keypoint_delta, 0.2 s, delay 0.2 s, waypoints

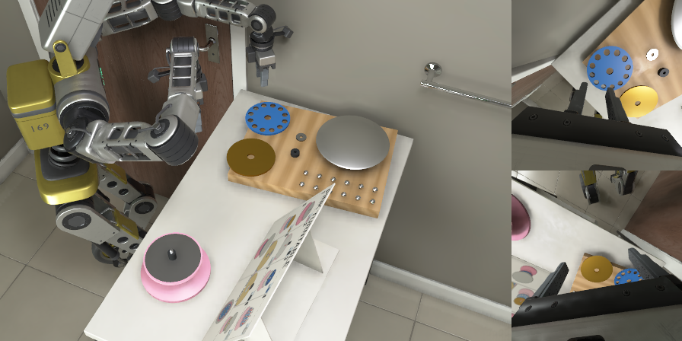R -176 1074 1087, 0 100 0, -30 0 96, 110. L 11 1135 1293, 0 100 0, 29 0 -96, 34. Base. Camera 1307, -1 77 64, 100 1 0

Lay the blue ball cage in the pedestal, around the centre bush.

R500500498499500500499500500 L501500499499500498500500499 B500500540
